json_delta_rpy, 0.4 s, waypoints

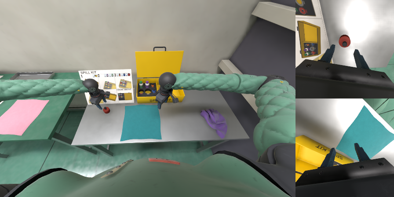R 506 -140 202, 0 0 -100, -68 73 0, 60. L 608 309 106, 0 0 -100, -95 31 0, 60. Base. Head -5 52. Camera 138 -6 753, 61 -6 -79, -9 -100 0

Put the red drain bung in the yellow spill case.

{"right": {"position": {"x": -0.2, "y": 0.0, "z": 0.1}}, "left": {"position": {"x": -0.1, "y": -2.4, "z": -54.3}, "rotation": {"roll": 0.0, "pitch": -0.1, "yaw": 0.0}}}
